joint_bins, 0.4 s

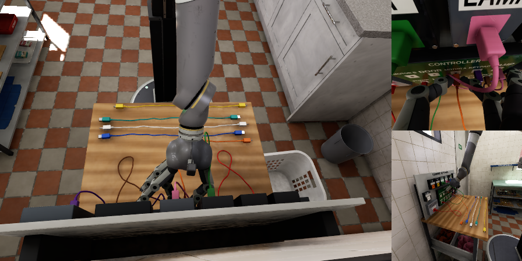R joints 6 58 3 104 20 -30 91, 751 -62 959, 67 -11 -73, -20 -98 -4, 13, tips 0 -19 175, 30 114 166, 0 17 177, -30 114 165. Torso joints 967. Camera 861 -120 1565, -45 17 -88, 16 98 11

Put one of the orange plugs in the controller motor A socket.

128 128 128 128 128 127 128 45 128 125 128 128 131 125 128 130 128 128 131 126 128
